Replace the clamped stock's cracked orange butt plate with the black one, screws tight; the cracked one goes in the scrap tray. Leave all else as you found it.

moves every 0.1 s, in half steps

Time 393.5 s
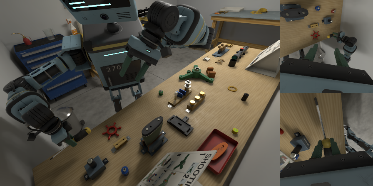C540 R404636326510599504439503579026e343585374 L484564347444581481424441472056e566554403

R427588480490490526500
R455574487492494516500
R481552495
R496530498498500501500
R500520500
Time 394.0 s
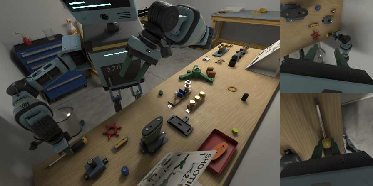C540 R396651324500600500436500577026e341589377 L484564347444581481424441472056e566554403

R500512500
R501508502
hold
hold
hold
hold
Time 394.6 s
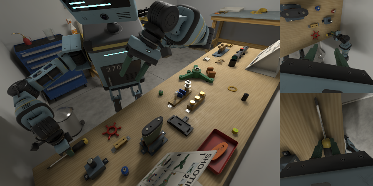C540 R396652324500600500436500577026e341590377 L484564347444581481424441472056e566554403

R500500500500500500519
hold
hold
hold
R500498500
R500490500
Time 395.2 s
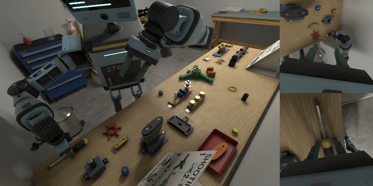C540 R396652324500600500436500577045e341590377 L484564347444581481424441472056e566554403

R499478498
R499460498e496478498
R498440501
R496408505
R493386508
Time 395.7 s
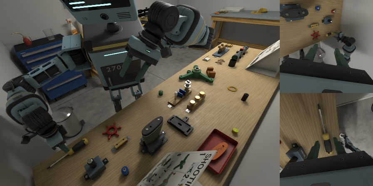C540 R395635325500600500436500577045e340585377 L484564347444581481424441472056e566554403

R492398506
R495428506
R495466504
hold
R500500500
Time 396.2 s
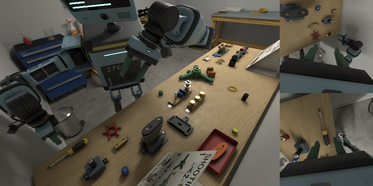C540 R394622326500600500436500577045e339580377 L484564347444581481424441472056e566554403

hold
hold
hold
hold
hold
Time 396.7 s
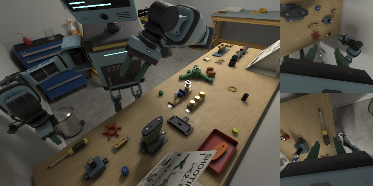C540 R394622326500600500436500577045e339580377 L484564347444581481424441472056e566554403

hold
hold
hold
hold
hold
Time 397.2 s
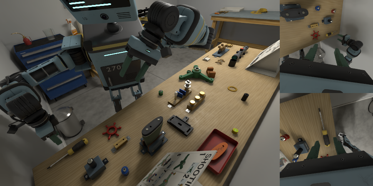C540 R394622326500600500436500577045e339580377 L484564347444581481424441472056e566554403

done
